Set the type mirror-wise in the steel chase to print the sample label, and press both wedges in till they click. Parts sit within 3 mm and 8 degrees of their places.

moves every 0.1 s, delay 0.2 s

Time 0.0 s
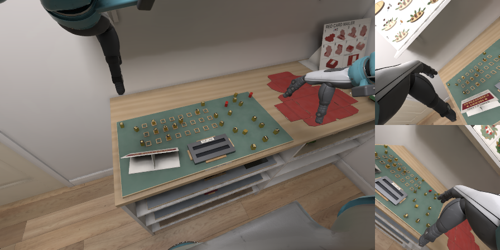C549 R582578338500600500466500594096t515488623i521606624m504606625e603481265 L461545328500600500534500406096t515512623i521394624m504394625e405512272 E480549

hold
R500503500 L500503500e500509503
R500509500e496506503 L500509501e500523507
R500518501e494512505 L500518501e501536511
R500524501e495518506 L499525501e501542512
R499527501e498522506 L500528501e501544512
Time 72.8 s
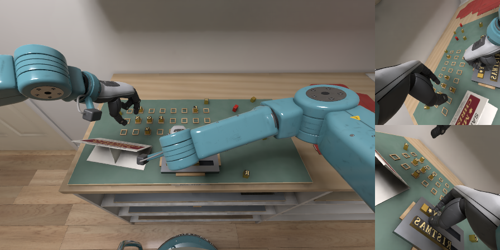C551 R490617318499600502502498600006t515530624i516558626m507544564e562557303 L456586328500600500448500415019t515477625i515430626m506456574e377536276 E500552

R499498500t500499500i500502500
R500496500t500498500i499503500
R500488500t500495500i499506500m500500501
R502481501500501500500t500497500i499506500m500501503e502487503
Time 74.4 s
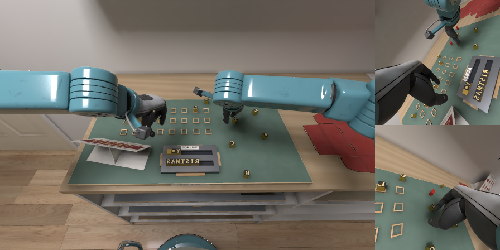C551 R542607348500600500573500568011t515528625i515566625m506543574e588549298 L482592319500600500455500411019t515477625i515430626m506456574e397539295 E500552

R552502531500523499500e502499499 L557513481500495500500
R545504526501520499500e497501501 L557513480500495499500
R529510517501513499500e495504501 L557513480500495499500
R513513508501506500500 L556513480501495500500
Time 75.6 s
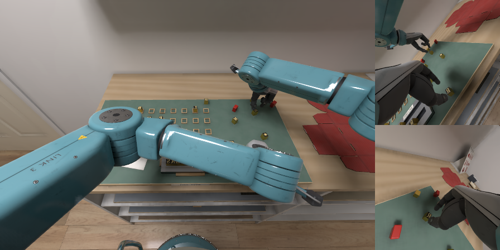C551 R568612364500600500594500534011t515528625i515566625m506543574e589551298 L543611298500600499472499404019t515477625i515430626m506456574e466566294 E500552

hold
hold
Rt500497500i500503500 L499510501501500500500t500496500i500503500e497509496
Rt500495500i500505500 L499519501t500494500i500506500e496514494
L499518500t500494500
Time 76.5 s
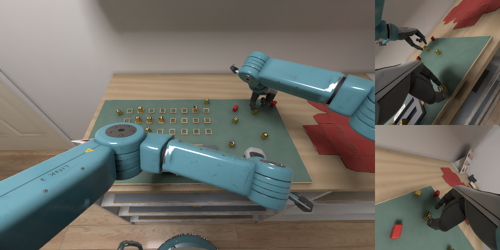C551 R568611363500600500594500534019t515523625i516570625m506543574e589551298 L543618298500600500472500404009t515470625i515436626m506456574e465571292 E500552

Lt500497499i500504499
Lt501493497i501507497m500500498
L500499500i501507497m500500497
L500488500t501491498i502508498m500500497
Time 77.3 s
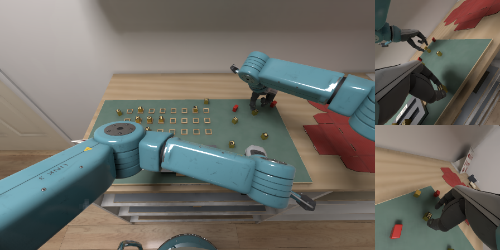C551 R568611364500600500594500534019t515523625i516570625m506543574e589551298 L543612299500600500472500404004t515467625i516440626m506456570e464569293 E500552

L458495529495493501500e462483519
L451499530494492501500m500500497e455483517
L448500526494491501500e453491511
L447499521494491501500e453497505
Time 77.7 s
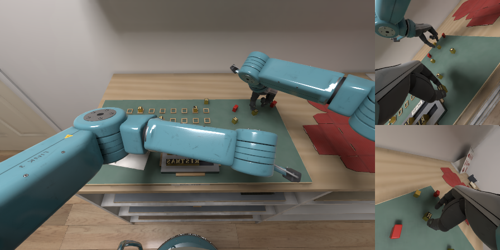C551 R568612364500600500594500534019t515523625i516570625m506543574e589551298 L529607309499600494481494402005t515467625i515440626m506456567e449563300 E500552

L446500516494491501500e453500501
L449502512494492501500e455500497
L455504507495493501500e461501495
L471507503497495501500
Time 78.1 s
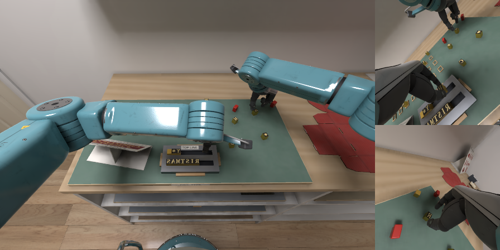C551 R568611363500600500594500534019t515523625i516570625m506543574e589551298 L506607317500599486494486401005t515467625i515440626m506456566e429562301 E500552

L486509501
L496506501
hold
hold
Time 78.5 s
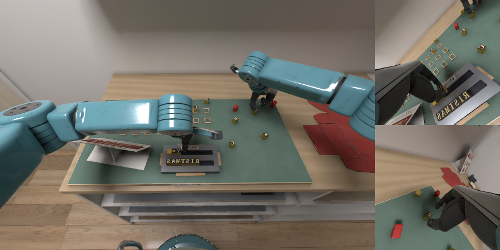C551 R568611363500600500594500534019t515523625i516570625m506543574e589551298 L495609318500598482500482402005t515467625i515440626m506456566e422563299 E500552

L498507499499499500500
L497513499499499499500
L497513499500499499500
L498509500
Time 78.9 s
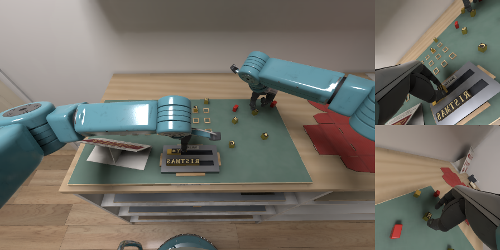C551 R568611363500600500594500534019t515523625i516570625m506543574e589551298 L495612318500598481501481402005t515467625i515440626m506456566e421565299 E500552

L499504501
L499502502
L500501501504500500500
L500502498509500500500
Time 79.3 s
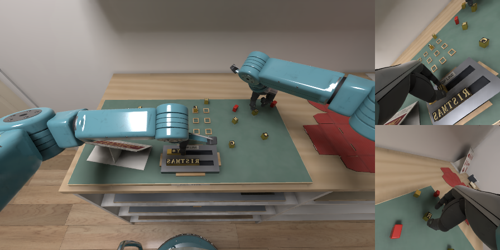C551 R568611363500600500594500534019t515523625i516570625m506543574e589551298 L494615318501598481501481402005t515467625i515440626m506456566e420566298 E500552

L500504496513500500500
L500505495514500500500
L499503497509500500500
L499502499
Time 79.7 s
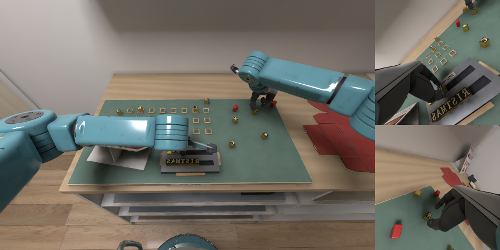C551 R568611363500600500594500534019t515523625i516570625m506543574e589551298 L494616318501600495501495400005t515468625i516440626m506456566e420568297 E500552

L499501500
hold
hold
hold
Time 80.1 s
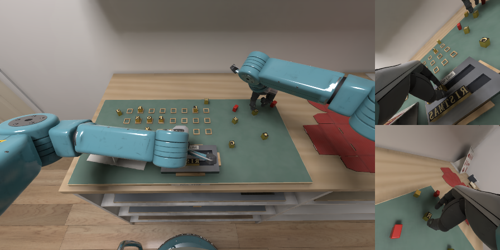C551 R568611363500600500594500534019t515523625i516570625m506543574e589551298 L494617317501600500501500400005t515468625i516440626m506456566e420569297 E500552

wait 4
R500510501t500505500i499498500 L499501500500500501500t501493498i501506498m500500499
R500519501500500499500t500507500i499496500 Lt500498500i500502500
R499518501t500507500i500495500 L500500500t500501500i500499500m500500501
R499511501t500506500i500495500 L500500500500500499500t500502500i500499500m500500501
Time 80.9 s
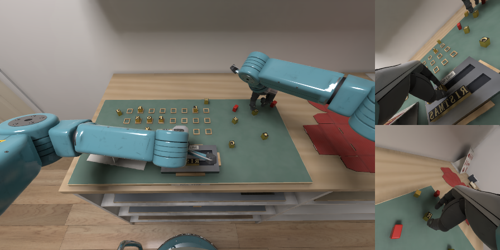C551 R568614364500600500594500534016t515525625i515570625m506543574e588553298 L494617317501600500501500400005t516468625i516440626m507456565e420569297 E500552

Rt500505500i500495500 L500499500t500502500i500498500
Rt500505500i500495500 L500496500t500502500i500497500
Rt500505500i501495500 L500488500t500504500i500495500m500500501e501492504
Rt500501499i500498499 L498481501500499500500t500502500i500497500m500500502e500488505
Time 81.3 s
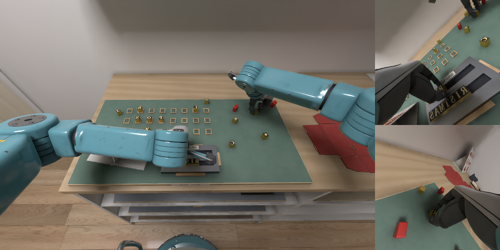C551 R567618364501600500594500534006t515533625i515564626m506543574e587554298 L494616317501600500501500400008t516470625i516438626m507456566e420569297 E500552

Rt501505498i501495498m500500499 L491479507500497502500t500501499m500499504
R500499500t501507498i501493498m500500497 L481481514500494503500
R500489500t501507498 L469488524500491505500m500500502
R498477499m500500497 L460496532499488506500m500500502
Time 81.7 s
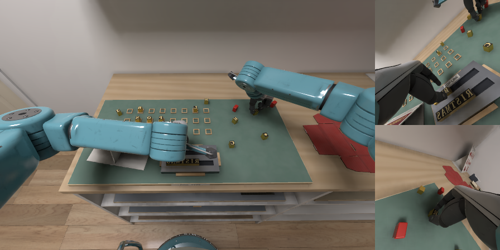C551 R568618364501600500594500534004t515534624i516562625m506544574e587554298 L491609319500600500504500400012t516472625i516435626m507455569e418564298 E500552

R490472494499495501500m500500497 L455500536499486507500m500500502e480488497
R480475486499489502500m500500497 L453500536499486507500
R467484477499483503500e511490497 L453500536498486507500m500500502
R457495470498478503500m500500497 L453500536498486507500
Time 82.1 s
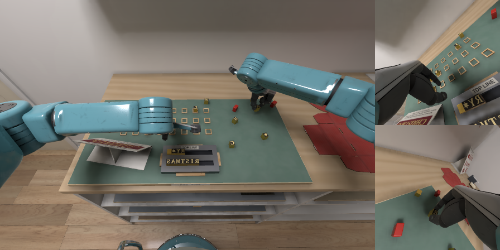C551 R565609362500600499592501539004t515534624i516562625m506544570e590550297 L474607333491600498522500402012t516472624i516435626m507455571e410559297 E500552

R451500467497474503500 L453500536498486507500
R450501466496473504500 L453500536498486507500m500501501
R449500466496474504500m500501498 L453500536498486506500e498490502
R449500466496474503500 L454501536497487506500
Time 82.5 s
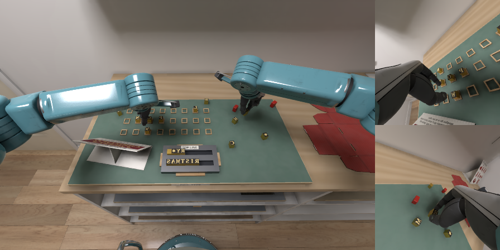C551 R547607350496600496574505567004t515534624i516562625m506544567e592550297 L454607348482598492541500409012t516472624i516435626m507455573e406556296 E500552

R449501466496474502500e485499507 L457502534497488506500m499500501
R449501467495474502500 L463505529497489505500
R449499467496474502500 L477510519499493503500
R450500467496474502500 L489513509500497502500
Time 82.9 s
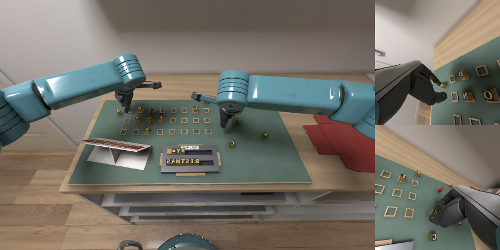C551 R525607335495599489544512589004t515534624i516562625m506545565e586550299 L434608362477596483558500419012t516472624i516435626m506456574e409553298 E500552

R453502469496476501500e474501508 L497510502
R460503473497480500500
R474506483498487501500
R488509492499493501500
